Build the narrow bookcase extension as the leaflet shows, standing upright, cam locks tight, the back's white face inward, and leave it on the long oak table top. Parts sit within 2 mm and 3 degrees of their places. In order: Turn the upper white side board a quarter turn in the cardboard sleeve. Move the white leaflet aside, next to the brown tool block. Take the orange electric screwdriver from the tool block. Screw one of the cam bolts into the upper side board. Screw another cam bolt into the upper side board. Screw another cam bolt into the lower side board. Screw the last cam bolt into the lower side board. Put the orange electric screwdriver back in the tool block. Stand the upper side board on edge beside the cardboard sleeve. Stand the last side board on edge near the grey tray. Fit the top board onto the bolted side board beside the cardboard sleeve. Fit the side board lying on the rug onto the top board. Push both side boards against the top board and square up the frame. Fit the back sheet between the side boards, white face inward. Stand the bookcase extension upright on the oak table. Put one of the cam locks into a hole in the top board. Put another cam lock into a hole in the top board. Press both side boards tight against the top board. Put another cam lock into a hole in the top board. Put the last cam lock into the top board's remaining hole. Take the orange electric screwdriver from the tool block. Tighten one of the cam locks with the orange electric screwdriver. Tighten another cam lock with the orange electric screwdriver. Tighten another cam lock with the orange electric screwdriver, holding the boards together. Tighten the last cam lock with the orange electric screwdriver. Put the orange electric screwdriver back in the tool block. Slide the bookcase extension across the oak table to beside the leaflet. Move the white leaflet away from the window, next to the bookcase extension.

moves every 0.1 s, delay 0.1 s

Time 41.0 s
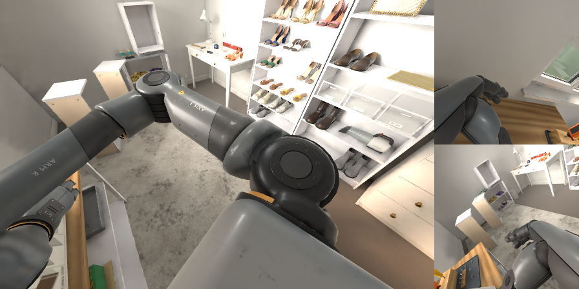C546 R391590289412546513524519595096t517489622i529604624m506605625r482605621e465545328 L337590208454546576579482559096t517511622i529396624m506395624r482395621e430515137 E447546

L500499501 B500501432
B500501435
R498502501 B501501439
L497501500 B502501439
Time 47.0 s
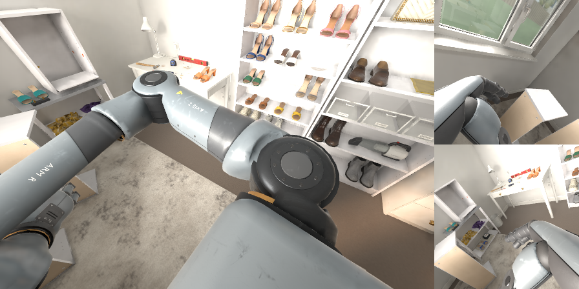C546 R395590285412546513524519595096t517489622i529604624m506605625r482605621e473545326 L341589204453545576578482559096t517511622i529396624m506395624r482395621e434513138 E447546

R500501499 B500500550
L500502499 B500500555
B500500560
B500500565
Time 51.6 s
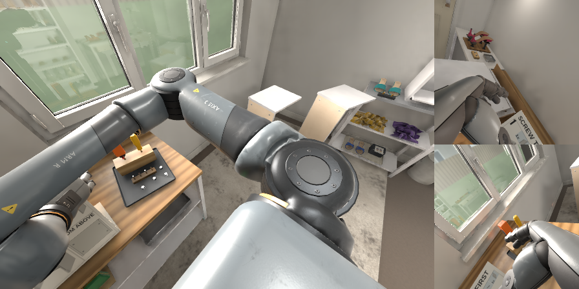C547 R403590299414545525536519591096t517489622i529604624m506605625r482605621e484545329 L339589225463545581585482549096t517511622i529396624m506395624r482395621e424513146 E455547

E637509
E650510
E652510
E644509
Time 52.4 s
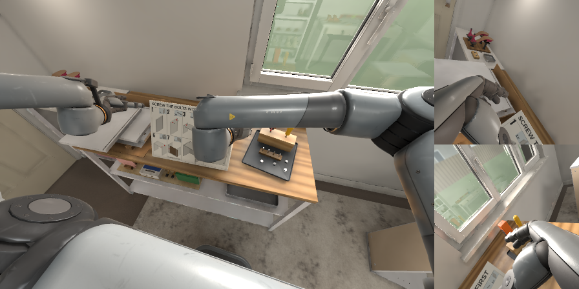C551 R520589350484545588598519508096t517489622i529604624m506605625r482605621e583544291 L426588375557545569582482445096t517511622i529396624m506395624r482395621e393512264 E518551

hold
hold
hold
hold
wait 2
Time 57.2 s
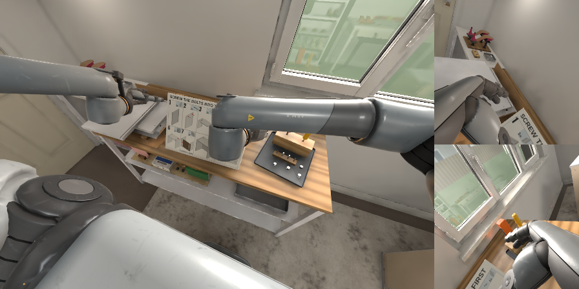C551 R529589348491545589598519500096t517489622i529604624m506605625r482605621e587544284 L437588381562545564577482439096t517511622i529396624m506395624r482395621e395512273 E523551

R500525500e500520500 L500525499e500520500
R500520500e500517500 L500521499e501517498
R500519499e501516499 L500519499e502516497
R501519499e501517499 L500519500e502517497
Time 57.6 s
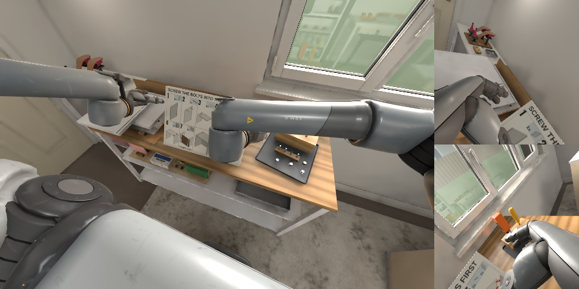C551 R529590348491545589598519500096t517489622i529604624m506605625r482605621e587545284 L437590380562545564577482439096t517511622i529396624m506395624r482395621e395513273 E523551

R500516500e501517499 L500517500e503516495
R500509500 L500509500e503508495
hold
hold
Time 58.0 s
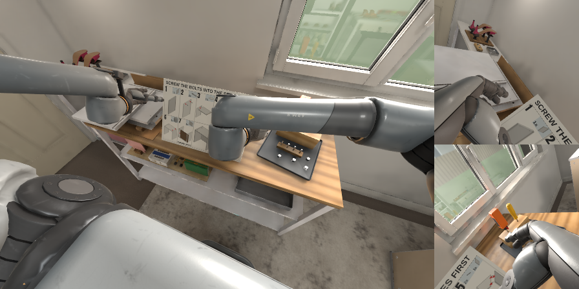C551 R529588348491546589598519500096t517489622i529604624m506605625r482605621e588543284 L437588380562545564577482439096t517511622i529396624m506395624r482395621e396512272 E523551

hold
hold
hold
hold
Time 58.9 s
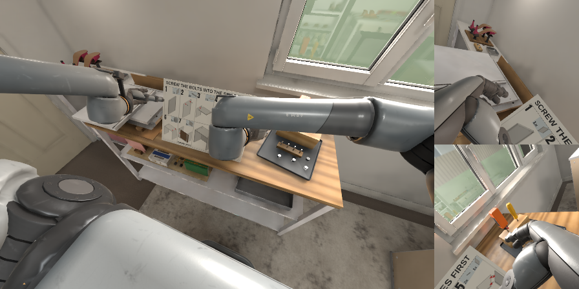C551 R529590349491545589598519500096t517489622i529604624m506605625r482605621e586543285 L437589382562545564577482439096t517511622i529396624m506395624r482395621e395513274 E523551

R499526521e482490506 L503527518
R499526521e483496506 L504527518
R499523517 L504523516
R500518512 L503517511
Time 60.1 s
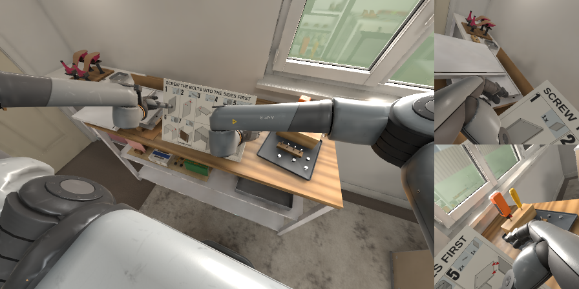C551 R528605362491545589598519500096t517489622i529604624m506605625r482605621e577543288 L440604392562545564577482439096t517511622i529396624m506395624r482395621e392528288 E523551

R498501500
hold
hold
hold
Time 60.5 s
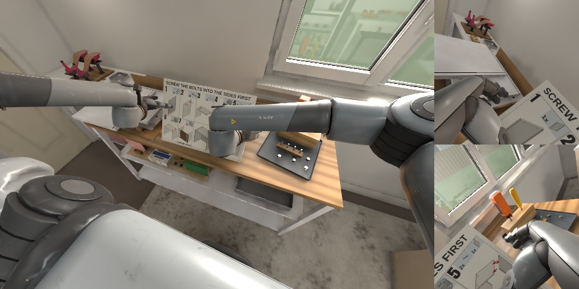C551 R528605362491545589598519500096t517489622i529604624m506605625r482605621e577544288 L440604392562545564577482438096t517511622i529396624m506395624r482395621e392528288 E523551

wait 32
R501505506 L503504506
R502509513 L506508512
R502511517 L508511515
R502511517500501500500 L508512515
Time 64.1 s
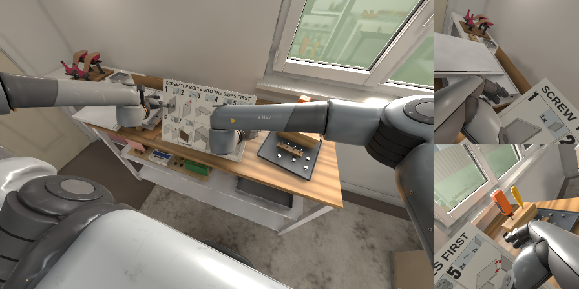C551 R528607365491545589598519500096t517489622i529604624m506605625r482605621e576545289 L442606396562545564576482438096t517511622i529396624m506395624r482395621e392531290 E523551

R500509514 L509509512
R497506511 L510506507
R494504507 L509504502
R492502503 L509502498500501500500
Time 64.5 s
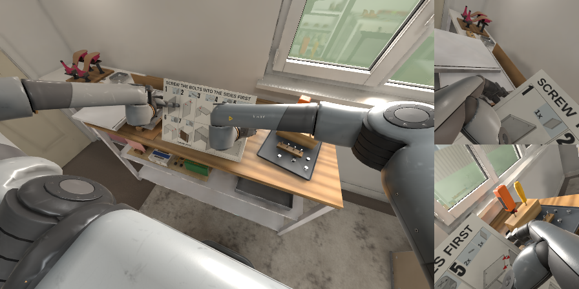C551 R528610371492545589598518499096t517489622i529604624m506605625r482605621e573548290 L446610400562545564577481438096t517511622i529396624m506395624r482395621e392538294 E523551

R492501502 L508500497
R492501502 L507500497
L506501498
Ri500495502 Li500505502
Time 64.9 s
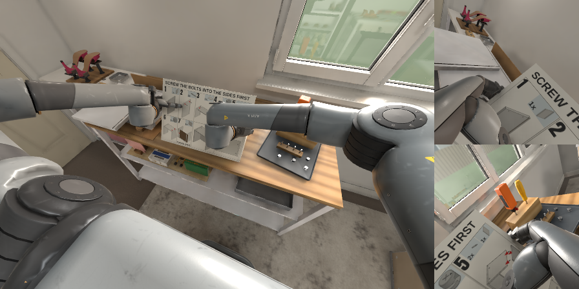C551 R525611372493545589598518499096t517489622i529609622m506605625r482605621e570549290 L448610399562546564577482438096t517511622i529391622m506395624r482395621e392539295 E523551

hold
Ri499493503 Li499509503
Ri499492503 Li499511504
R497500501i499491503 L504500499i499511504
R496494501i499490503 L505495498i499510503
R496488501i499489504 L506488498i499511503
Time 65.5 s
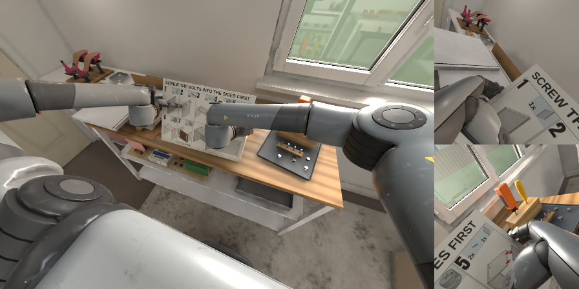C551 R526610372493545589598518499096t517489622i529609622m506605625r482605621e569549290 L448609399562546564577481439096t517511622i529391622m506395624r482395621e392539295 E523551

R496484500i499489504 L506484498i499512503
R495483499i499488504 L506483498i499510503
R495482500 L506483498i499510503
R495482501i499487504 L507483498i499511503
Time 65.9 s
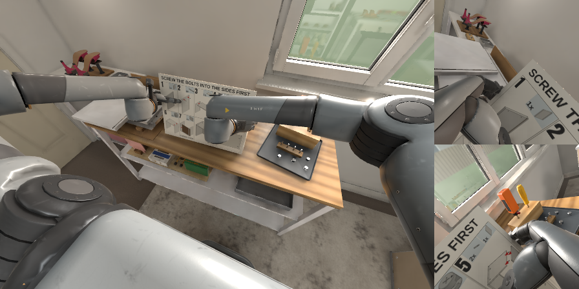C551 R525604372493545589598519498096t517488622i529607623m506605625r482605621e570546290 L448603399562546564577482439096t517511622i529393623m506395624r482395621e392535293 E523551

R495484501 L507484498
R495487500i499487504 L507487498i499514503
R495492500i499486504 L507493498i498515504
Li498518504
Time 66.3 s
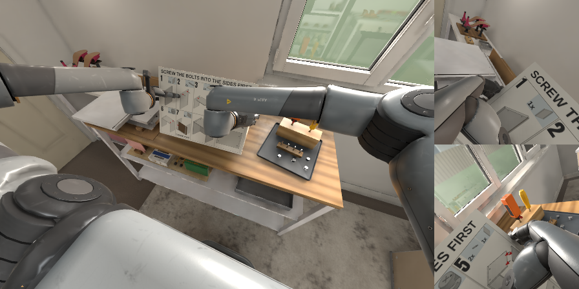C551 R526597372493545589598519498096t517489622i529607623m506605625r482605621e572542290 L448597399562546564577481439096t517511622i529395623m506395624r482395621e392532291 E523551

Ri499486504 Li498518505
L507500498i498517504
R494499500i499485504
L508500497i499514503
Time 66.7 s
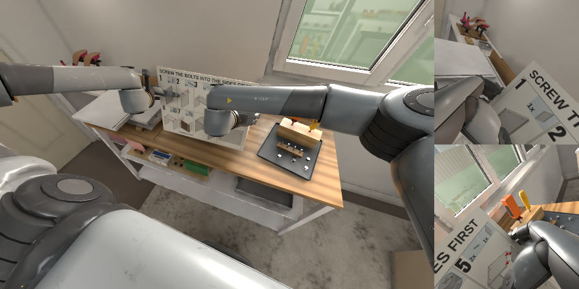C551 R526597372493545589598519498096t517489622i529607623m506605625r482605621e572541289 L448596399562546564577481439096t517511622i529397624m506395624r482395621e392531291 E523551

Li499513503
Ri498485504
Ri498485504
Ri498484504
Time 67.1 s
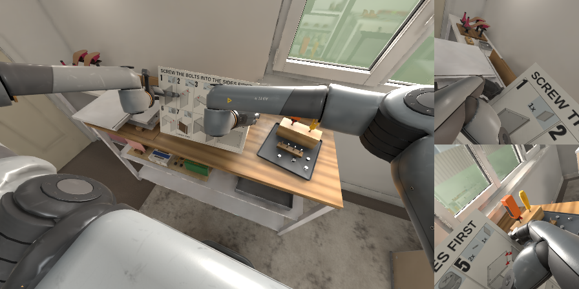C551 R526597372493545589598519498096t517489622i529606624m506605625r482605621e572541289 L448596399562546564577481439096t517511622i529397624m506395624r482395621e392531291 E523551

hold
hold
hold
hold
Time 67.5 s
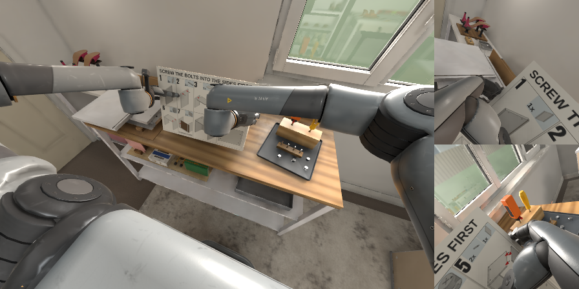C551 R526597372493545589598519498096t517489622i529605624m506605625r482605621e572541289 L448596399562546564577481439096t517511622i529397624m506395624r482395621e392531291 E523551

hold
hold
hold
hold
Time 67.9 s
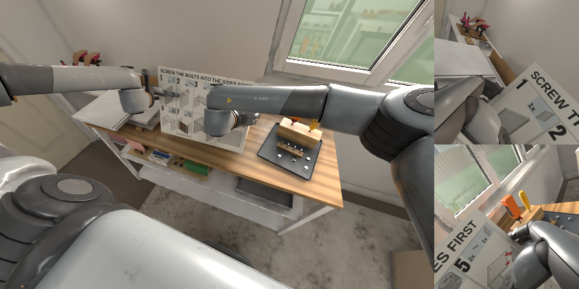C551 R526597372493545589598519498096t517489622i529605624m506605625r482605621e572541289 L448596399562546564577481439096t517511622i529397624m506395624r482395621e392531291 E523551

hold
hold
hold
hold
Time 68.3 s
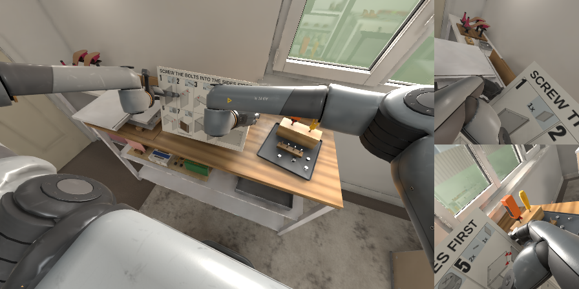C551 R526597372493545589598519498096t517489622i529605624m506605625r482605621e572541289 L448596399562546564577481439096t517511622i529397624m506395624r482395621e392531291 E523551

hold
hold
hold
hold
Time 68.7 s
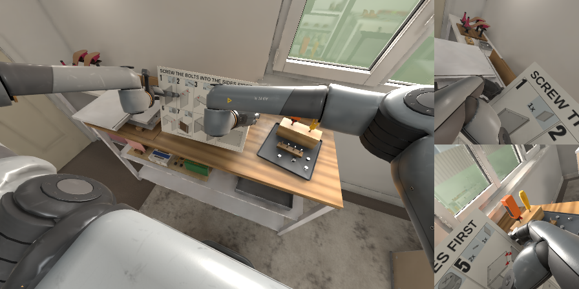C551 R526597372493545589598519498096t517489622i529605624m506605625r482605621e572541289 L448596399562546564577481439096t517511622i529397624m506395624r482395621e392531291 E523551

Ri498484503
hold
hold
hold
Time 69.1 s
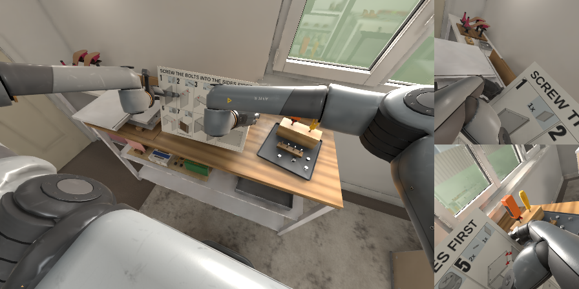C551 R526597372493545589598519498096t517489622i529603624m506605625r482605621e572541289 L448596399562546564577481439096t517511622i529397624m506395624r482395621e392531291 E523551

hold
hold
hold
hold
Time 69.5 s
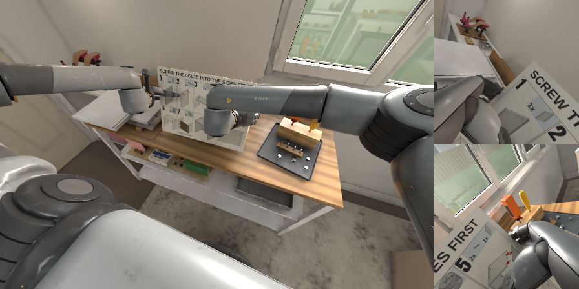C551 R526597372493545589598519498096t517489622i529603624m506605625r482605621e572541289 L448596399562546564577481439096t517511622i529397624m506395624r482395621e392531291 E523551

hold
hold
hold
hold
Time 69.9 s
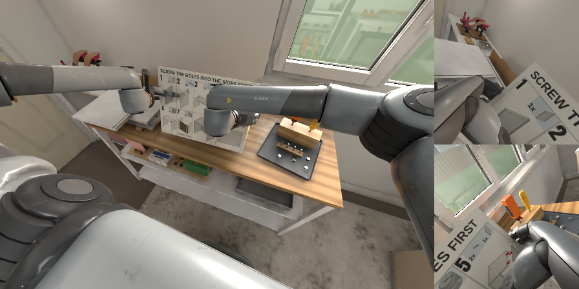C551 R526597372493545589598519498096t517489622i529603624m506605625r482605621e572541289 L448596399562546564577481439096t517511622i529397624m506395624r482395621e392531291 E523551

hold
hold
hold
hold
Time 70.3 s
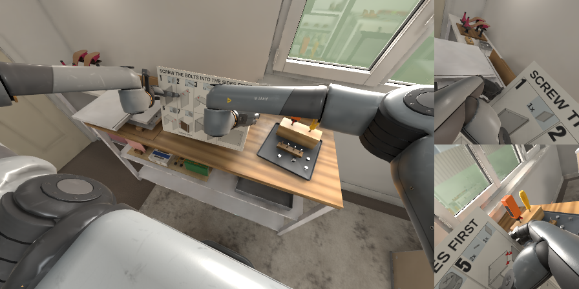C551 R526597372493545589598519498096t517489622i529603624m506605625r482605621e572541289 L448596399562546564577481439096t517511622i529397624m506395624r482395621e392531291 E523551

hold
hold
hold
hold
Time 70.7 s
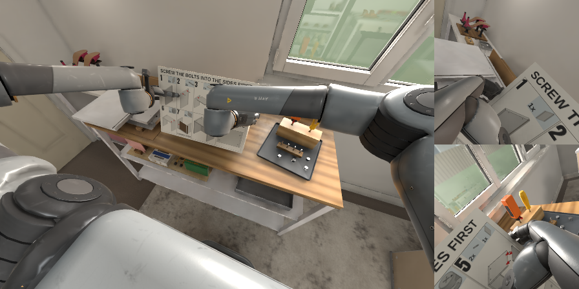C551 R526597372493545589598519498096t517489622i529603624m506605625r482605621e572541289 L448596399562546564577481439096t517511622i529397624m506395624r482395621e392531291 E523551

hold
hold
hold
B501500500
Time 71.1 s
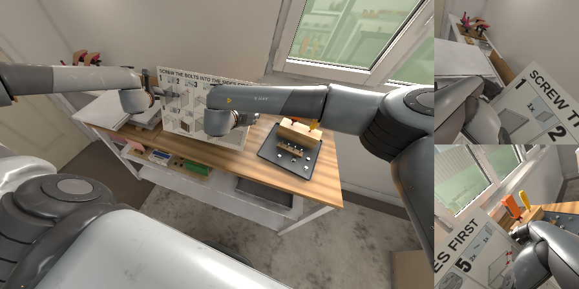C551 R526597372493545589598519498096t517489622i529603624m506605625r482605621e572541289 L448596399562546564577481439096t517511622i529397624m506395624r482395621e392531291 E523551

B503500500
R494500501 B504500500
B505500500
B506500500
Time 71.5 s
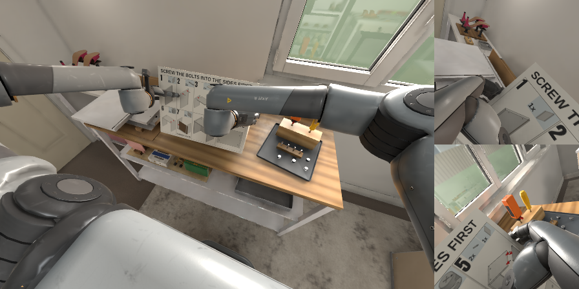C551 R526597372493545589598519498096t517489622i529603624m506605625r482605621e572541289 L448596399562546564577481439096t517511622i529397624m506395624r482395621e392531290 E523551

B507500500
B508500500
B509500500
B510500500
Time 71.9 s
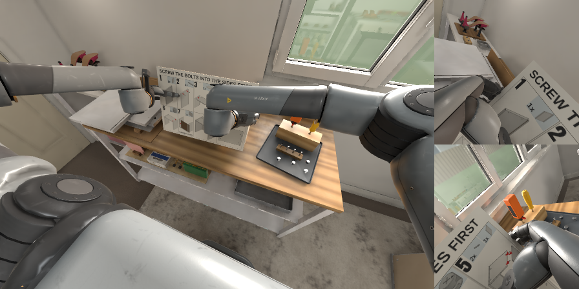C551 R526597372493545589598519498096t517489622i529603624m506605625r482605621e572541289 L448596399562546564577481439096t517511622i529397624m506395624r482395621e392531290 E523551

B510500500
B510500500
B510500500
B510500500
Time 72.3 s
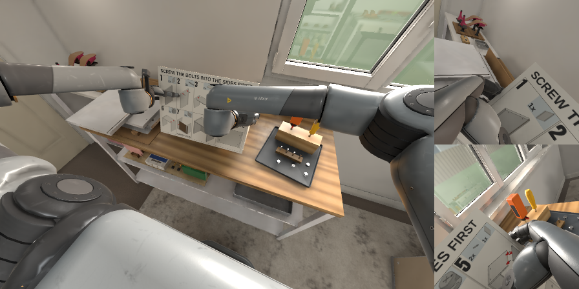C551 R526597372493545589598519498096t517489622i529603624m506605625r482605621e572541289 L448596399562546564577481439096t517511622i529397624m506395624r482395621e392531290 E523551

B510500500
B511500500
B510500500
B509500500
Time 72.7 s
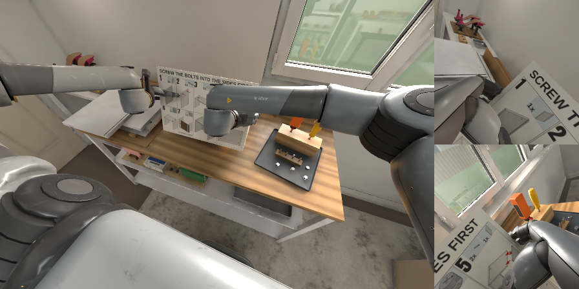C551 R526597372493545589598519498096t517489622i529603624m506605625r482605621e572541289 L448596399562546564577481439096t517511622i529397624m506395624r482395621e392531290 E523551

B509500500
B508500500
B507500500
B506500500
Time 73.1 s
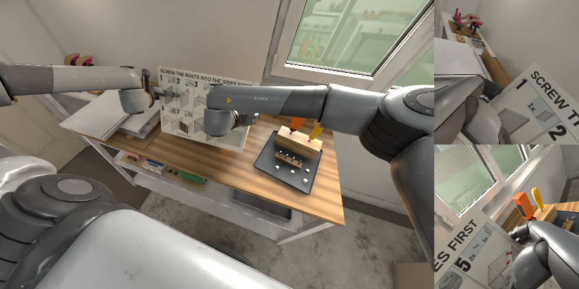C551 R526597372493545589598519498096t517489622i529603624m506605625r482605621e572541289 L448596399562546564577481439096t517511622i529397624m506395624r482395621e392531290 E523551

B505500500
B503500500
B502500500
hold
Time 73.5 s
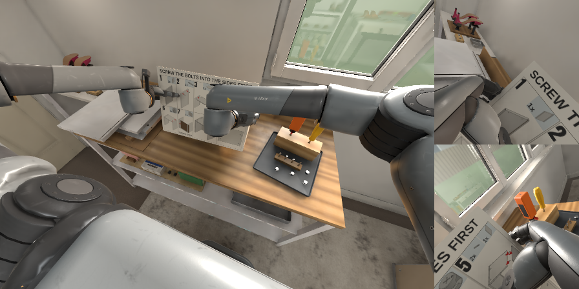C551 R526597372493545589598519498096t517489622i529603624m506605625r482605621e572541289 L448596399562546564577481439096t517511622i529397624m506395624r482395621e392531290 E523551

B501500500
B502500500
B503500500
B504500500
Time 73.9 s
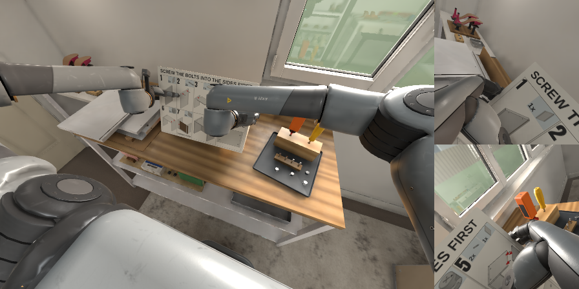C551 R526597372493545589598519498096t517489622i529603624m506605625r482605621e572541290 L448596399562546564577481439096t517511622i529397624m506395624r482395621e392531291 E523551

B505500500
B507500500
B508500500
B508500500
